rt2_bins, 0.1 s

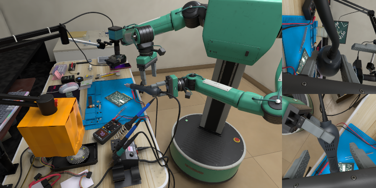R 458 -295 195, 0 16 -99, 100 0 0, 84. L 459 -267 131, 72 -69 -11, 0 -16 99, 44. Camera 1113 81 626, -69 -45 -57, -54 84 0

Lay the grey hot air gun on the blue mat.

0 128 128 128 128 128 128 60 128 128 128 128 128 128 176
